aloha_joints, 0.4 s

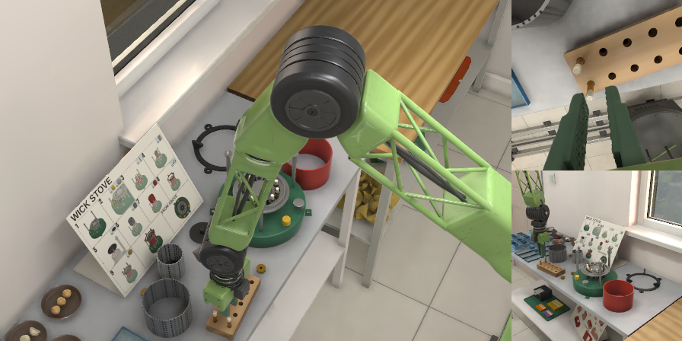R joints -19 46 121 -1 13 19, 703 222 73, 0 0 -100, 1 -100 0, 20. Torso joints 609. Base. Camera 246 886 1445, 33 -57 -75, -86 -51 0
[-0.333, 0.809, 2.106, -0.015, 0.225, 0.333, 0.19, 0.609, 0.000, 0.000, 0.000]

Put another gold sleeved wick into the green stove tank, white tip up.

[-0.350, 0.825, 2.113, -0.002, 0.202, 0.341, 0.19, 0.609, 0.000, 0.000, 0.000]
